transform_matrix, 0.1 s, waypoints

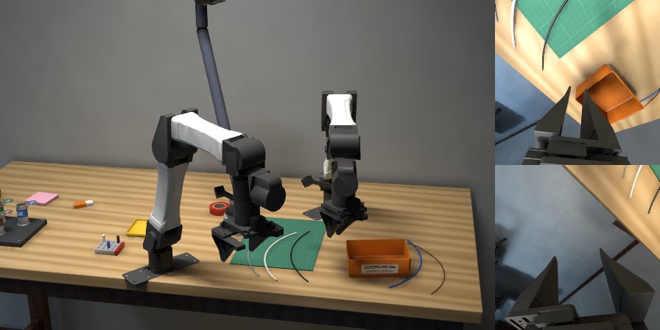R 359 -267 156, 1 0 -100, 0 100 0, 75. L 342 41 106, 5 -1 -100, 12 99 0, 24. Camera 1642 -1156 952, -76 55 -35, 59 81 -3
right matrix: -1.000 -0.001 0.009 0.359 -0.001 1.000 0.002 -0.267 -0.009 0.002 -1.000 0.156; gripper: 0.075
left matrix: -0.992 0.116 0.047 0.342 0.116 0.993 -0.006 0.041 -0.048 -0.001 -0.999 0.106; gripper: 0.024

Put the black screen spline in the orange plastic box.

right matrix: -1.000 -0.005 -0.005 0.365 -0.005 1.000 -0.003 -0.278 0.005 -0.003 -1.000 0.155
left matrix: -0.984 0.162 0.067 0.338 0.162 0.987 -0.007 -0.035 -0.067 0.004 -0.998 0.066
